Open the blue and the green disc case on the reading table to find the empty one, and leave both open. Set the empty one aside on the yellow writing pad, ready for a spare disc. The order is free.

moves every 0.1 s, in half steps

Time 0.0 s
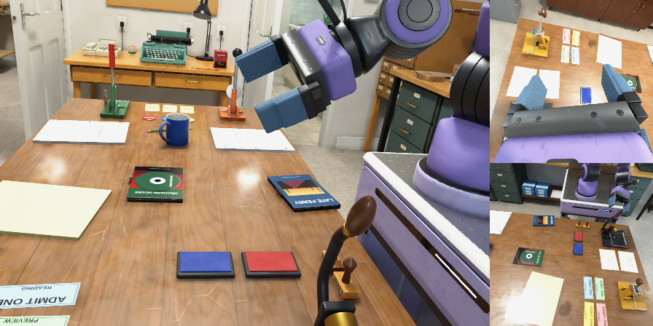C522 R505528371413550496476465591094e591413406

R503498500500500500490
R499500504503498500500
R496502512508494499470
R486508525517490498500
R475512539526484495486
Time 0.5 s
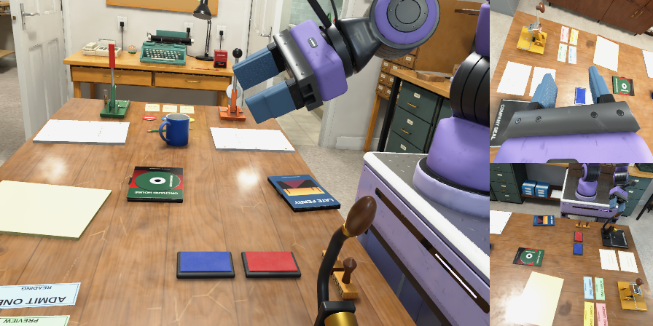C522 R503529374414551496472459587055e590414406

R465518556536476492500
R461524571543470493500
R460530583549466492500
R463532588550464490500
R469534590548462489500
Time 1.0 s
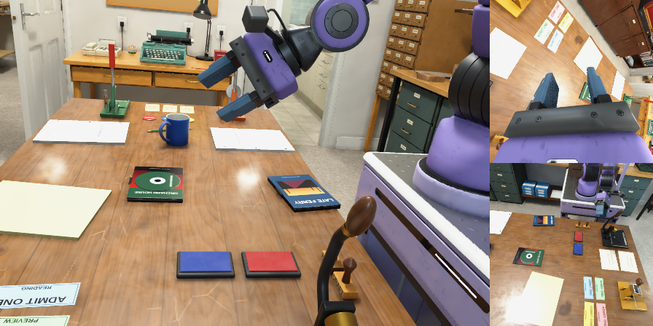C522 R492537396421561495445431547049e581415410

R475538592547460491500
R483538592546460490500
R490540593546460490500
R498540592542458491500
R505542592540458490500
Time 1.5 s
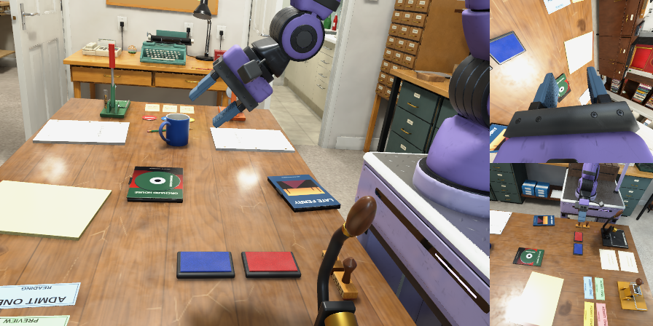C522 R488549421429570493430429492049e569419418

R513544592538458489500
R517546591538456489500e458520536
R523546588536458489500
R529546585534456491500
R535548582532456491500
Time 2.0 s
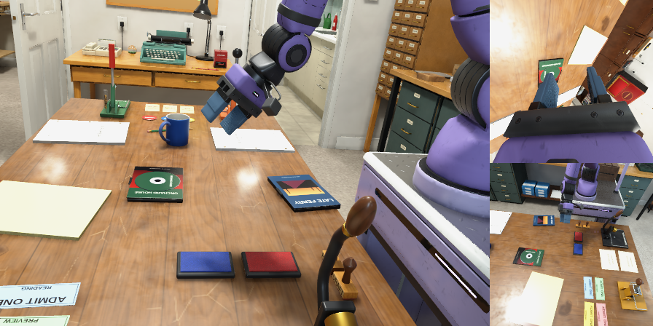C522 R494562446440579492439447441049e558425429

R541550581533456490500
R545552580530454490500
R549554578530452490500
R551554574527454491500e452540534
R552554570526454489500
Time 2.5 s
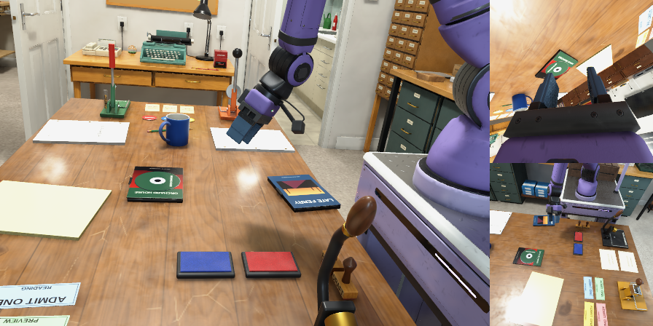C522 R507578467452587490469473409049e546434440

R556558568526452489500
R558558562524452491500
R560562560523450493500
R558566556523448493500
R555570550520452493500
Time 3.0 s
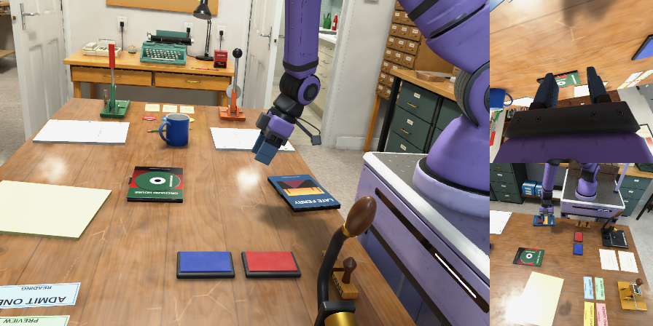C522 R522595483463592490514495401049e533449452

R553576543515458494500
R543574533511472496500e448586536
R530570520
R516550509
R511530506500500500500
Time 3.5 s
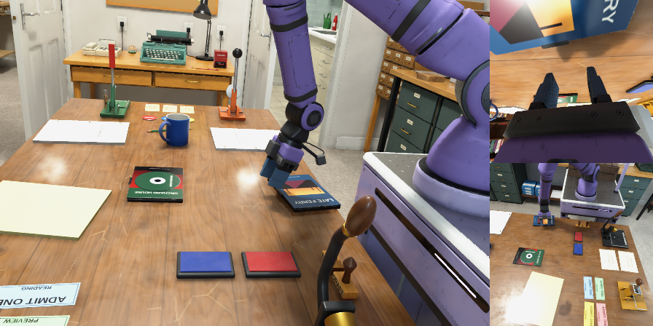C522 R530613490467594489530500405049e521469462

R506514502
R503506500
hold
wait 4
R501496498
R502496497
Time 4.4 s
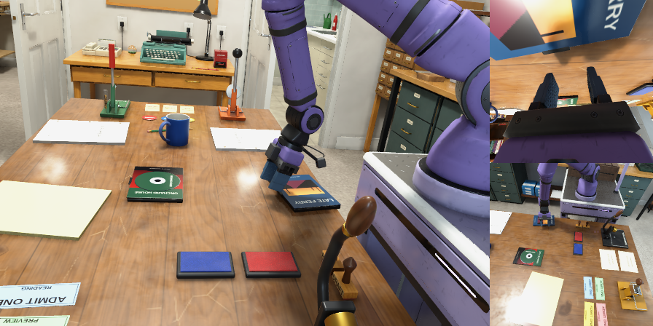C522 R530614490467594489530500405049e520472463

R504496498
hold
hold
hold
R502500501
R502504507
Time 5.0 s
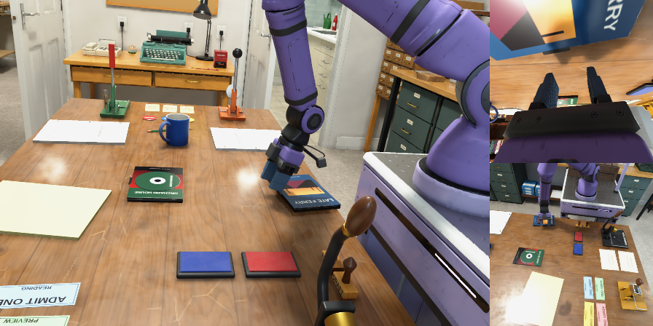C522 R531614490467594489530500405049e520472463

R502512514
R504520518
R508524513
R508526509
R508518503502502501500
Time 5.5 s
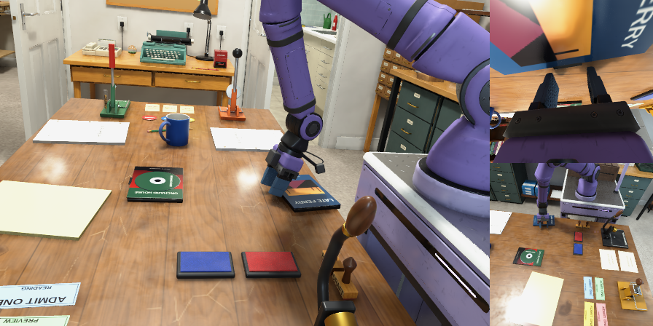C522 R532621494467594489530500405049e519478467

R510510500
R510504500
R510502503
hold
hold
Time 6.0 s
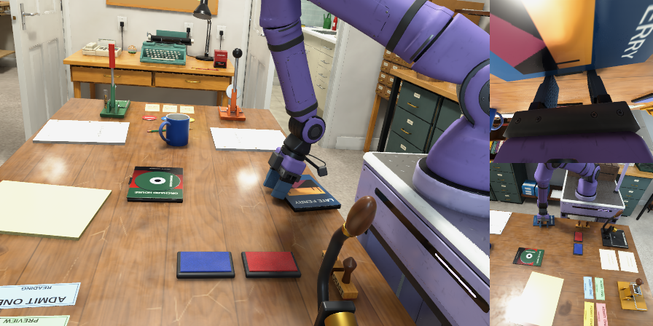C522 R534622495467594490530500404049e518480469

R502498497500500500497
hold
R501498498500500500497
hold
R501498498500500500497
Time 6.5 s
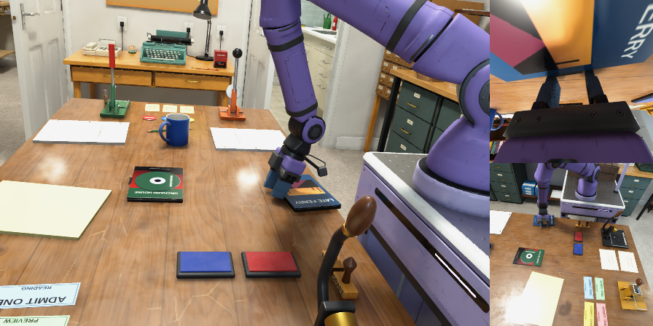C522 R534622495467594490530500404040e518480469

hold
R503496500500500500497
hold
hold
R501492498e496498492
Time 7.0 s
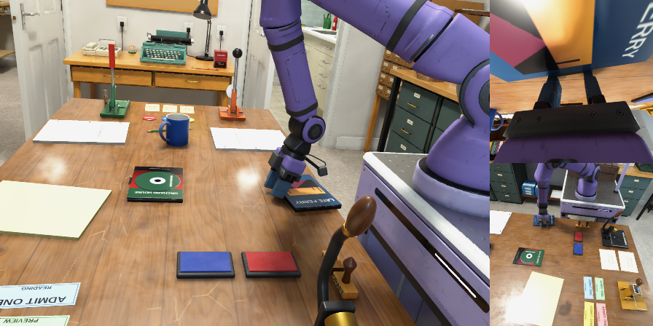C522 R534622495467594490530500404039e518480469

R501484498
R500470497500500503500
R501458498
R504446501499500504500
R507438500
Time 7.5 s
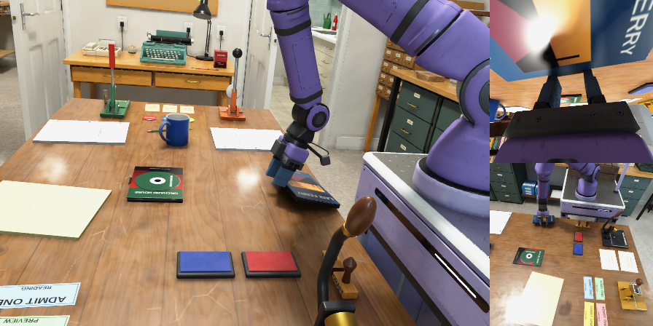C522 R534612495465593490529500404040e522472467

R513438502499498504500
R519438505499498504500e534448495
R528442509499500504500
R536448509498500506500
R544456511
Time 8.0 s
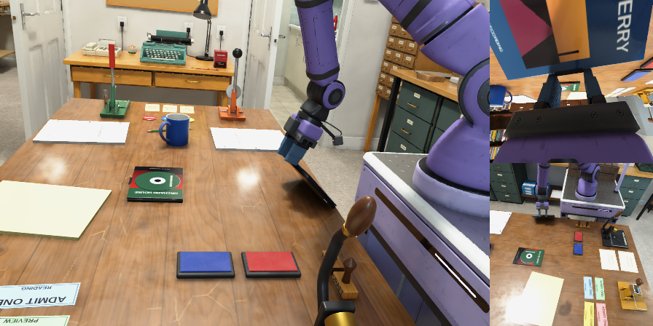C522 R541597497461591488530501405040e532458467

R548460514498500506500
R542466511495500514500
R536468509494500521500
R536470509492500527500
R540476510490500530500
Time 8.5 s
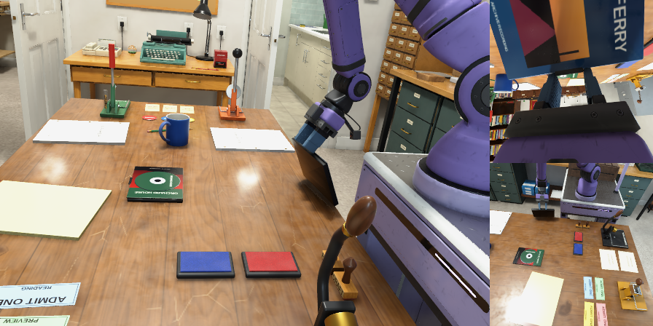C522 R551588500446582483530501405040e544452477

R543482513489500534500
R544486511489500534500e548530579
R542490511490500530500
R538492509492498527500
R530494507494500521500
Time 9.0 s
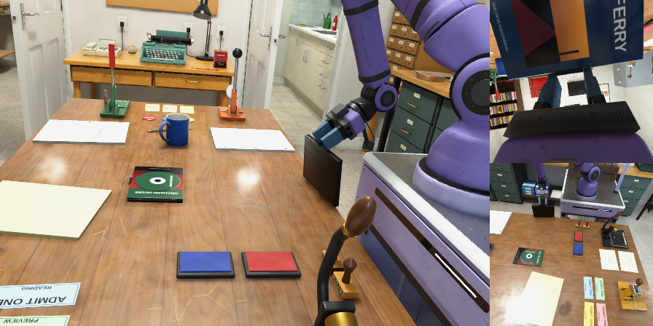C522 R561586503425562477530501405039e557459497

R524496505495500516500
R516498502497500510500
R512498501498500506500
hold
hold
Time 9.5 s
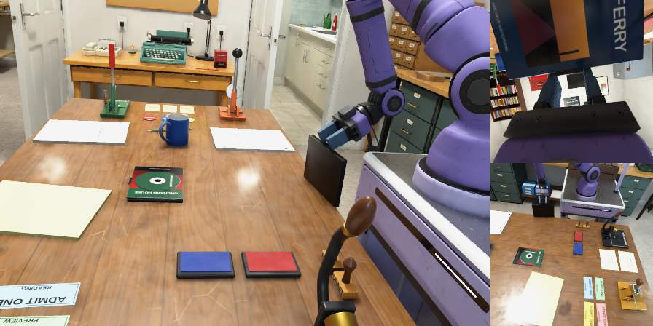C522 R564586504421556475530500405039e562463503

hold
hold
hold
hold
R501498498499500502500
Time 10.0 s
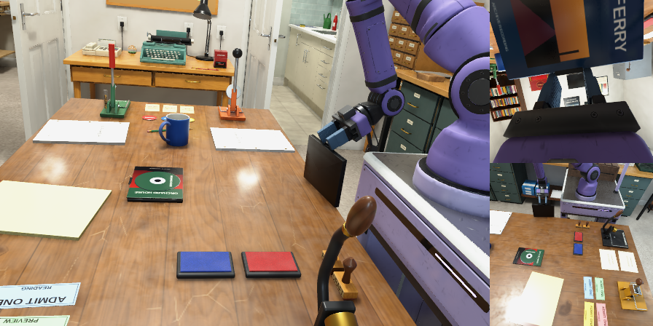C522 R564586504421556475530500405039e562463503

R503500500
R504502498499500504500
R502502497
R503504500500500503500
R503504500
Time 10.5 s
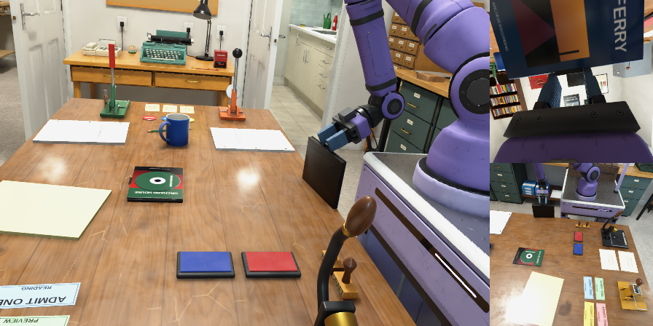C522 R564587504419554475530500405040e562465505

hold
R501502498
R500502497500500500512
hold
hold
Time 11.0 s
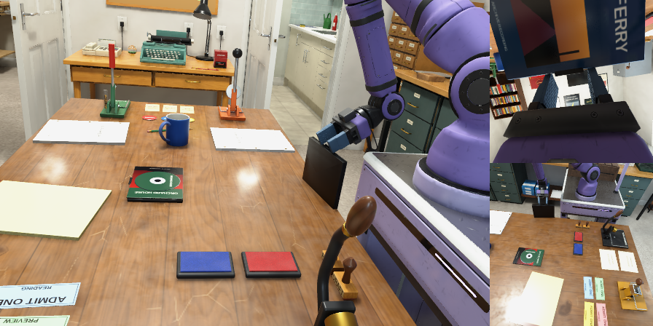C522 R564587504419553475530500405051e562465505

hold
R501500498
R501492498
R501482498503498500500
R503476500510494497497
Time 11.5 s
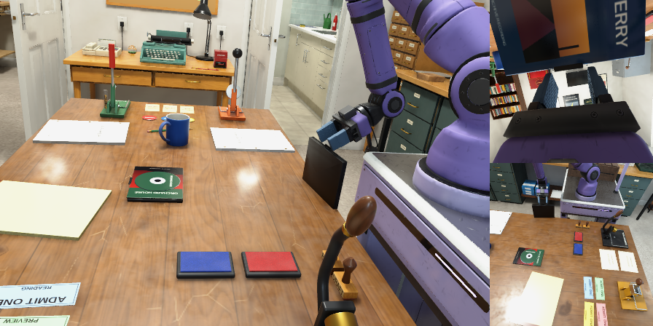C522 R564585504420554475531501405051e563464504

R503480502520488493500
R502488504531480489500
R504494505537472485497
R504496505538468483500
R504498508537468481497e464474448
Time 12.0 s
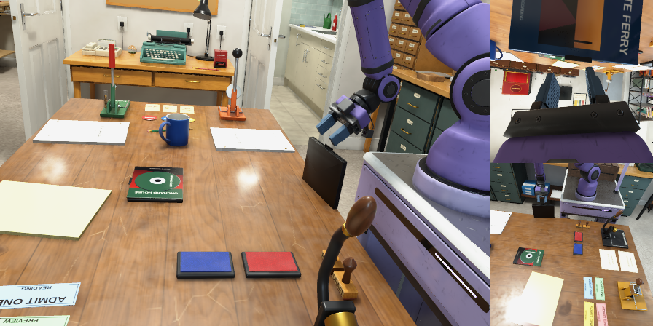C522 R565583506434571477554523419042e558455494

R504500508537466478500
R504502508535464477497
R505502506534462475500
R505504506531460476497
R504506508528460476500
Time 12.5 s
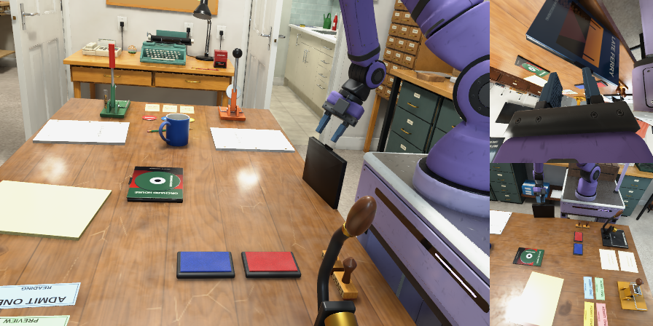C522 R566584509459590483583529453036e549450480

R506506509527458475497
R505506506524456475500
R504506508521454476497
R504506508517454475500e459512459
R507504508514456475497e459514461
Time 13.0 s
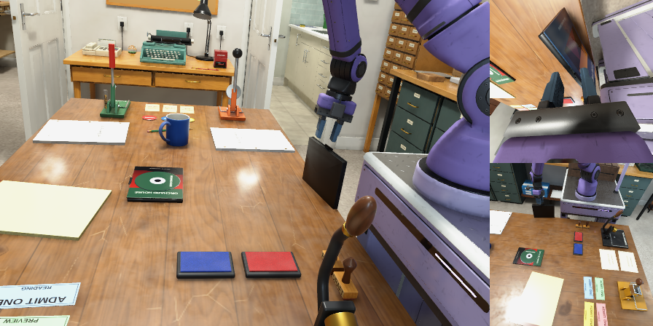C522 R566586511485598489599515493030e540451469

R505502506511460478500e467512467
R504502505509466484500e475510473
R503500502506478489500e483508482
R504498501503488492500
R503498500502494497500
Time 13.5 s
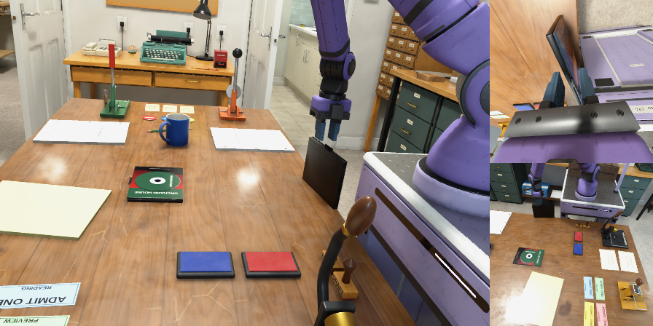C522 R567587513501600494598500521027e534453463

hold
R503498500500500500500
hold
hold
R502498497
hold
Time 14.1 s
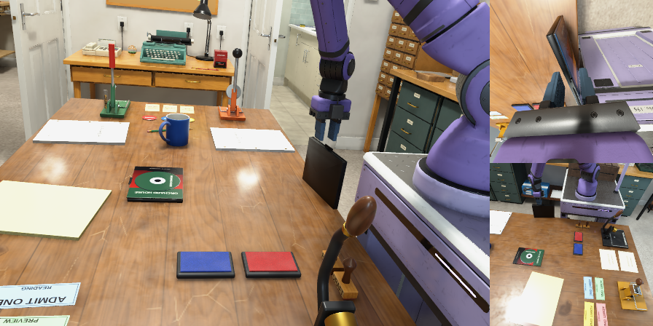C522 R567587513501600495598500521027e533453462

hold
R504500498
R506502499
R508506499
R510510497
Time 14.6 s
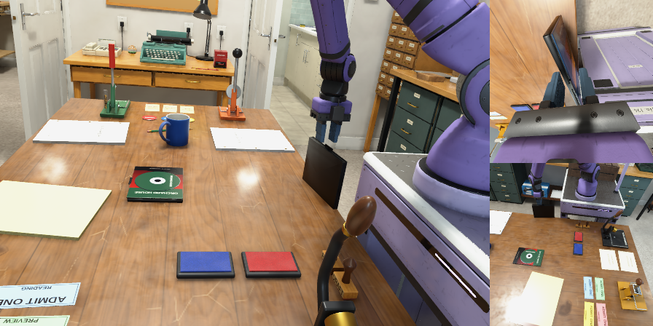C522 R568588513501600494598500521027e534454464

R508510496
R505508496499500502500
R504508498
R503508500
R501506498
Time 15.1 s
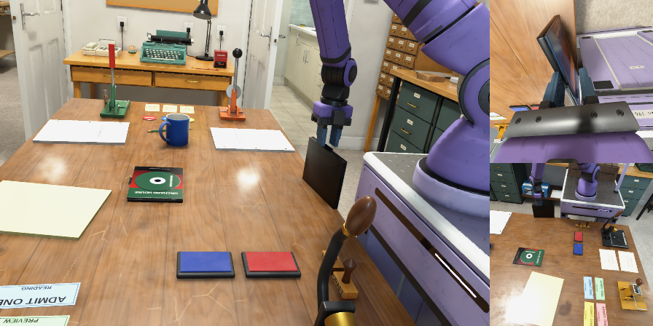C522 R569591512501600494598501521027e534455466

R501506498
hold
hold
R501506498500498497500
R503506500500496497500
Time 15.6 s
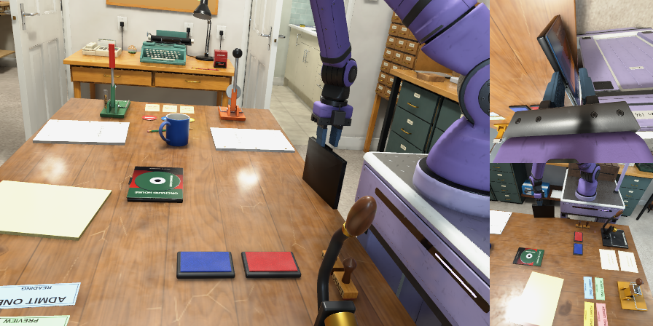C522 R568591512501600494598501522027e534455466

R503506500498492499500
R503506500498490499500
R504506501500486497500
R503506502500482497500
R503506502498478499500
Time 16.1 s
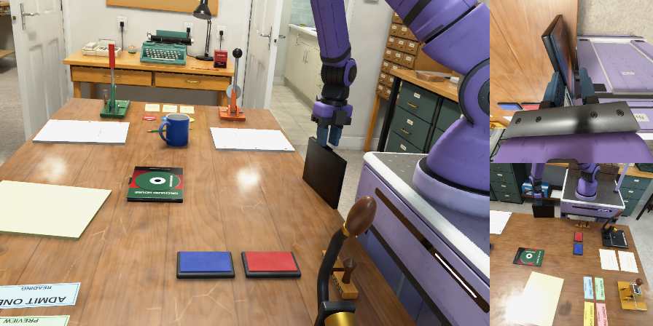C522 R569591513501600494594501534027e534455467

R505506504498476499500
R505506504501474498500
R505506504501474498500
R505506504500474497500
R505506504500474497500
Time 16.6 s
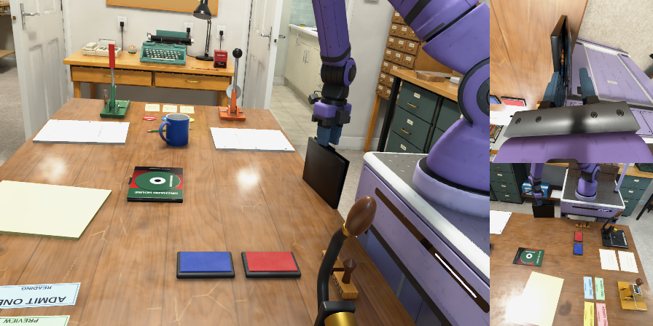C522 R569591515503600495583501555028e536454469

R503506502498474499500
R503506502498474499500
R503506502501476498500
R503506502501480498500
R503506502500484497500
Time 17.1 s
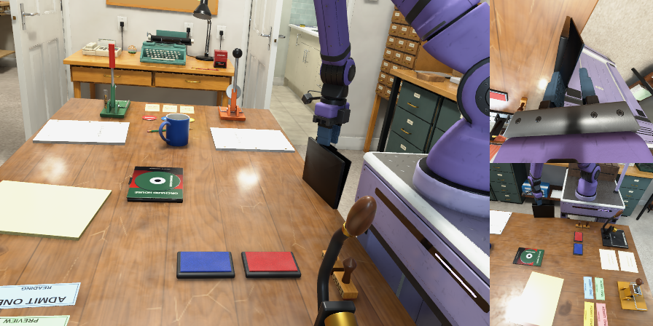C522 R569591516503600495570501571028e539453470

R503506502500486497500
R503506500501490498500
R503506500501494498500
hold
hold
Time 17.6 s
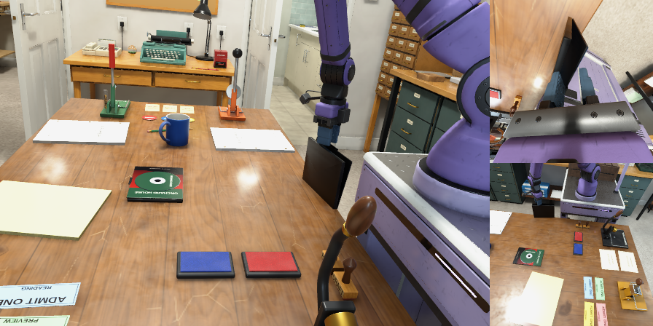C522 R569591516503600496566501575028e539452471

hold
R504500498500500497500
R504496498500502497500
R502494497500506500500
R502494497500510503497
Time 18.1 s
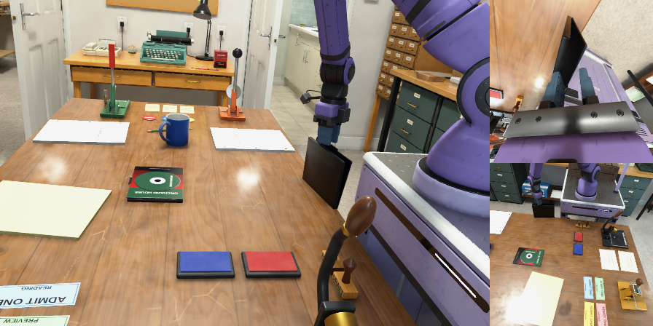C522 R570590516503600495568501573027e539452470

R502496497500514503500
R502498497500516503500
R504498495499520504500
R504498495500524507495e504500505
R504498495498528509500
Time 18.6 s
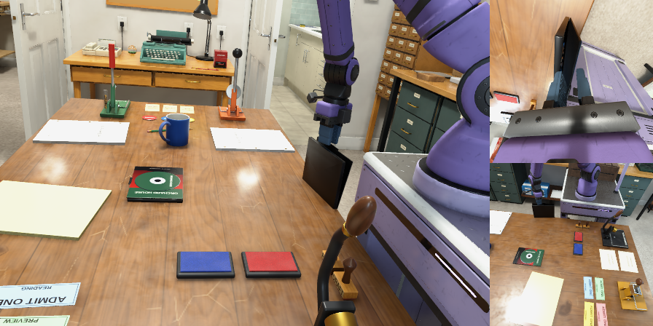C522 R570590515498600495580504559019e540452471

R505498494498532509500
R505498494500530507500
R505500494500526507496
R504500495500524507500
R502498497499520504500
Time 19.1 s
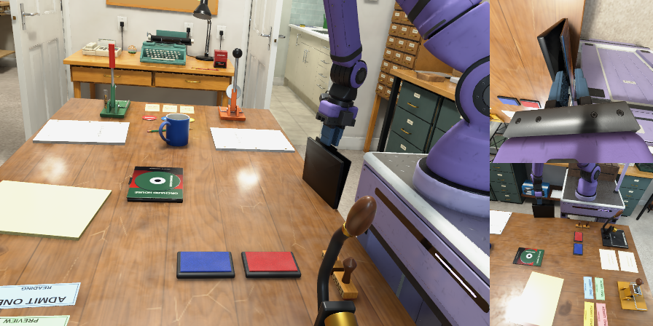C522 R570591514490599496593511536015e543451474

R501498496499516504500
R502500497500512503500
R502504497
R502510497500502500500
R501512498
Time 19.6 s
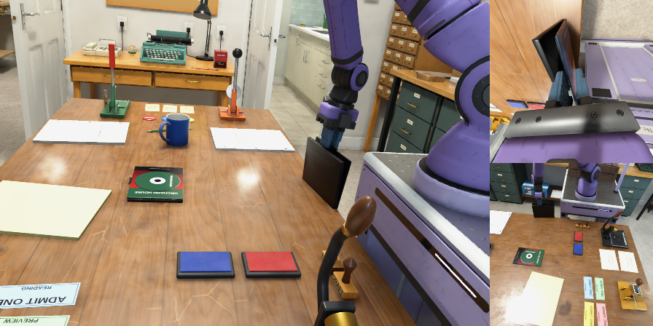C522 R570593514489599496595512529015e543452475

R501510498
R501504498
hold
hold
R501498498499500502484
hold
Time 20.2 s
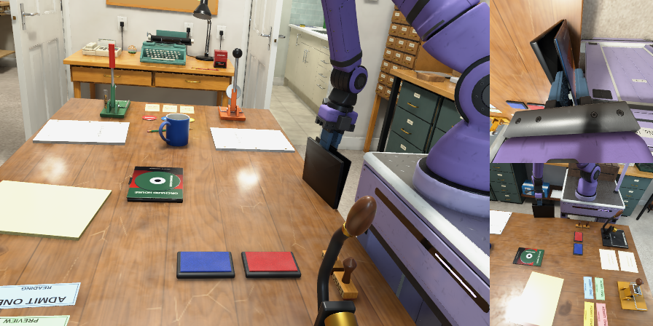C522 R570594514488599496595512529015e542453476

hold
hold
R501496498501500498500
R500496497502500497500
R494494495502500494500
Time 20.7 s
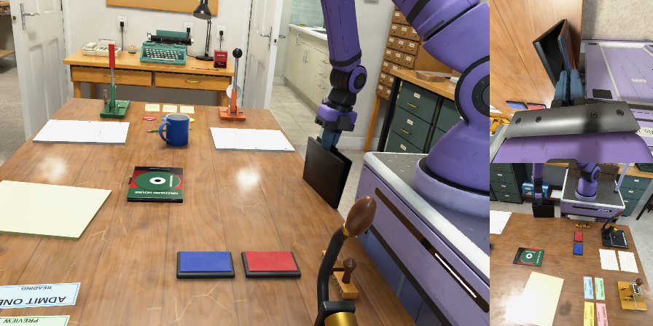C522 R570594514490599496595511529003e542453476

R489492494503500490500
R482490494507500485500
R476490492509500479500
R470490490507500475500
R466490489509500472500
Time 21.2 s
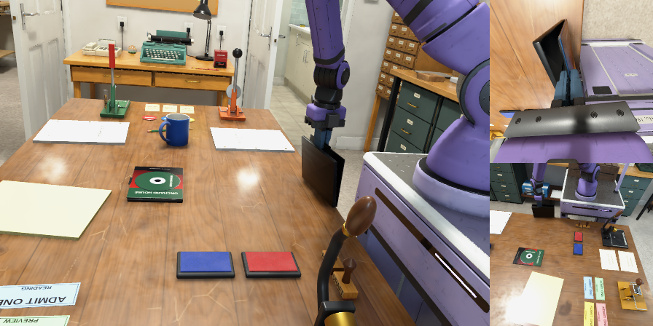C522 R564592512506600501595494529003e532455461

R466494489510498470500
R467500487510498470500
R466504489509500472500
R466506489510500470500
R468508489510500470500
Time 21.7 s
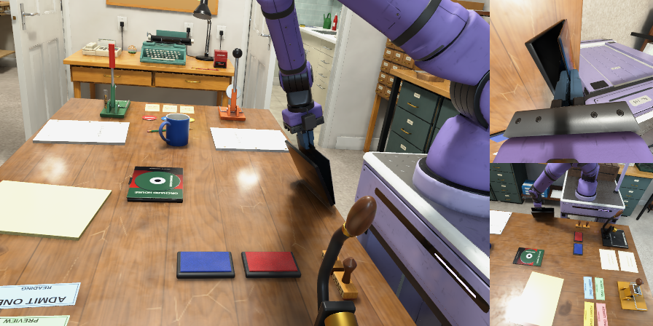C522 R554592509534594510589465528003e511474433

R470510490511500473500
R476510492507500478500
R483508492505500484500
R489506494505500486500
R494504498503500492500
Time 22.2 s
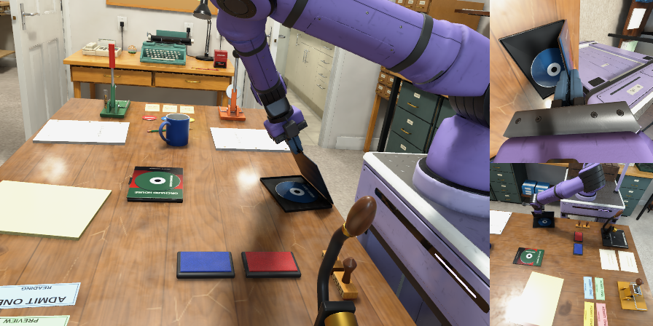C522 R548595507552584516580446525003e502494415

R497502498501500496500
hold
hold
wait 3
R503498500
hold
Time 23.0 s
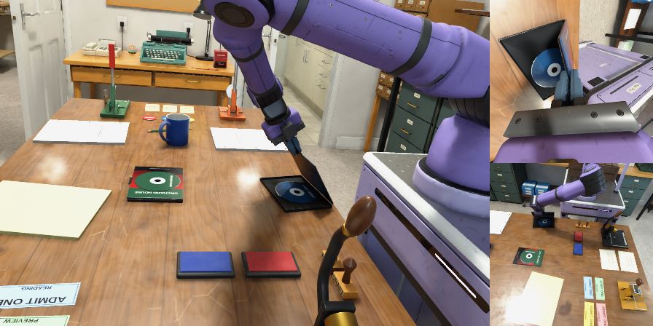C522 R547596507553583516579444525003e501496414

hold
R503498500
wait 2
R504496501500500503500
R506496502499500504500
R510492503497500510500
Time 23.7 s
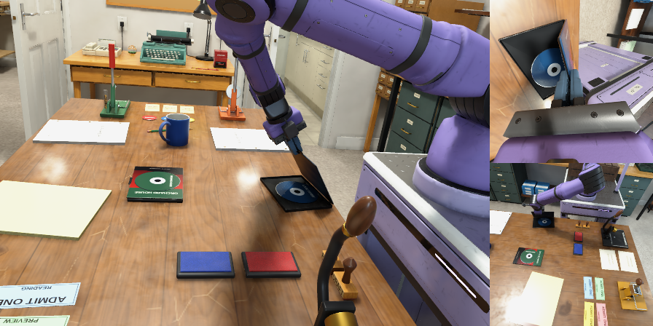C522 R548595508551584516580446525003e502495415

R516488502496498515500
R522486504493500520500
R525486507492500524500
R530486510491500528500
R536486509490500530500
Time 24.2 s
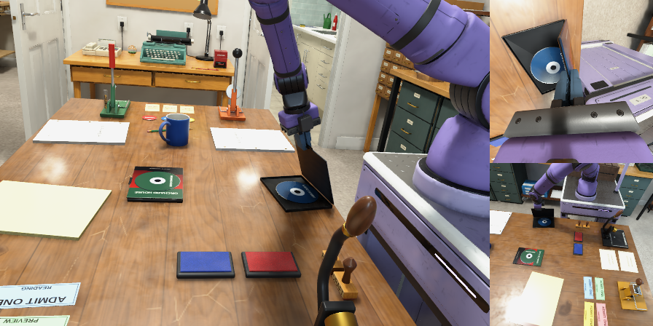C522 R553593510534593511589464528003e510474433

R537488511489500532500
R537490511489500532500
R539490512490500533500
R537494511490500533500
R537496511489500532500
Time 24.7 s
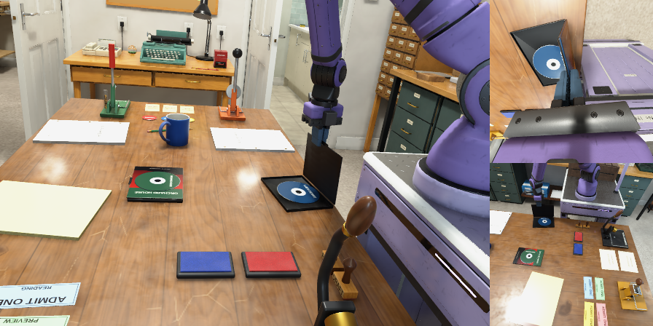C522 R563591513504600501595496530003e535452463

R538498509489500532500
R538502509489500534500
R537504511489500534500
R536506509490500533500
R536508509490500533500
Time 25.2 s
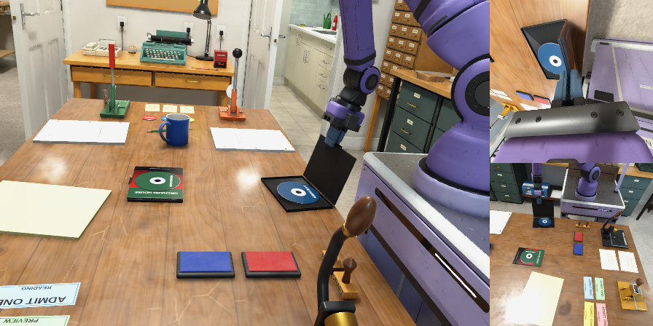C522 R572592515474596492592528529003e555450486

R537512511490500533500
R536514509490500533500
R534516508490500533500
R532518507489500532500
R530520507490500530500
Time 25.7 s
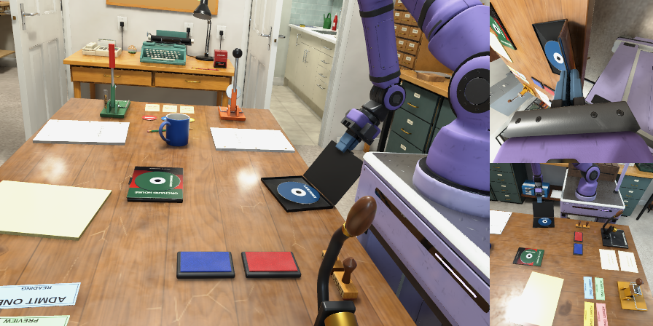C522 R582597519443580482576560524003e571460506

R528522506491500531500
R526522505491500528500
R522522504491500526500
R518518503494500521500e535546537
R516514502495500516500
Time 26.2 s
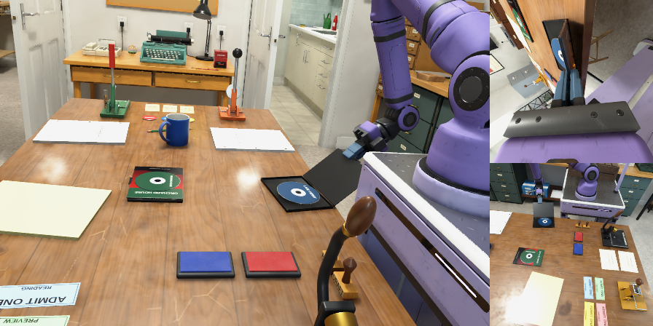C522 R587603520425562476559579519003e586474521

R510508500497500510500
R506504499498500506525
R503502500
hold
hold
hold
